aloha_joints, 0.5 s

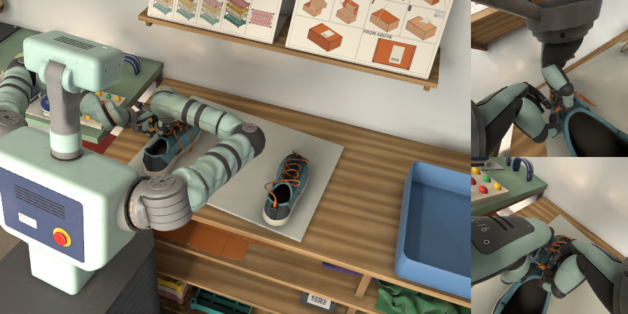R joints 92 36 -74 103 86 -90 117, 506 38 106, -22 19 -96, 97 7 -21, 0, tips 15 30 91, 16 45 92, 5 37 53. L joints 84 58 -83 130 45 -83 138, 507 62 106, 23 -33 -92, -97 -4 -23, 6, tips 15 -26 91, 15 -52 92, 6 -37 62. Torso joints 165. Base. Camera -445 -618 1123, 66 28 -70, 43 -90 5
[1.473, 1.010, -1.443, 2.263, 0.777, -1.450, 2.414, 0.07, 0.015, -0.026, 0.091, 0.015, -0.052, 0.092, 0.006, -0.037, 0.062, 1.609, 0.631, -1.284, 1.797, 1.509, -1.563, 2.034, 0.00, 0.015, 0.030, 0.091, 0.016, 0.045, 0.092, 0.005, 0.037, 0.053, 0.165, 0.000, 0.000, 0.000]

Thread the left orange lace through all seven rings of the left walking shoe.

[1.469, 1.006, -1.444, 2.259, 0.773, -1.449, 2.414, 0.00, 0.014, -0.031, 0.091, 0.016, -0.046, 0.092, 0.006, -0.037, 0.062, 1.609, 0.630, -1.285, 1.797, 1.510, -1.564, 2.035, 0.00, 0.016, 0.040, 0.085, 0.018, 0.035, 0.085, 0.005, 0.037, 0.053, 0.165, 0.000, 0.000, 0.000]
